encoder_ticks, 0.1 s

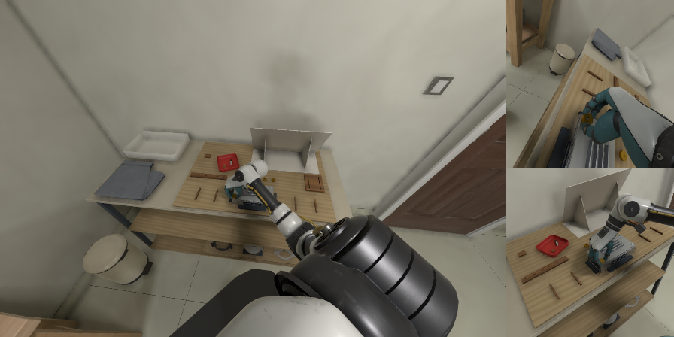R joints 12 20 93 41 -74 -35, 485 -290 79, -1 0 -100, 82 58 -1, 14, tips 14 33 123, 25 61 125, 5 63 124, -10 40 60, -21 39 55. Torso joints 456. Base. Head -39 45. Camera 54 -56 760, 55 -44 -71, -63 -78 0
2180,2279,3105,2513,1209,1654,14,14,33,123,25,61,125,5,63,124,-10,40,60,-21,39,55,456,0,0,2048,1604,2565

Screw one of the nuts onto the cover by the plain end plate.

2130,2193,3160,2234,1273,1985,1,19,62,110,21,46,119,5,48,117,-10,41,58,-21,40,53,456,0,0,2048,1605,2564
